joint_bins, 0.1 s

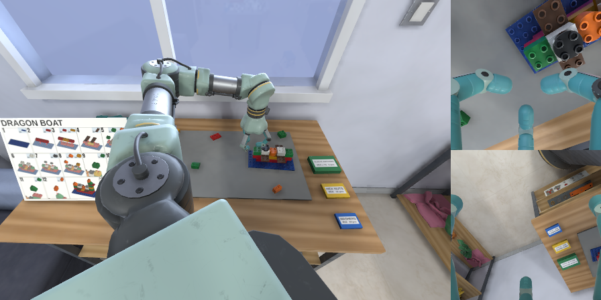R joints 113 35 -80 105 -116 136 115, 426 -153 382, 0 0 -100, 0 100 0, 142, tips 0 -82 147, 71 41 147, -71 41 147. L joints 86 76 -96 105 -123 98 -39, 413 459 107, -1 0 -100, 79 -62 -1, 35, tips 0 26 132, 22 -12 133, -22 -12 133. Torso joints 336. Base. Head 59 46. Camera 67 71 612, 35 60 -72, 86 -51 0

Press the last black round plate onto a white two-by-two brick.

128 128 128 128 128 128 128 255 128 128 128 128 128 128 128 128 128 126 141 128 137 127 125 122 63 128 128 128 128 128 128 128 128 128 128 128 128 128 128 128
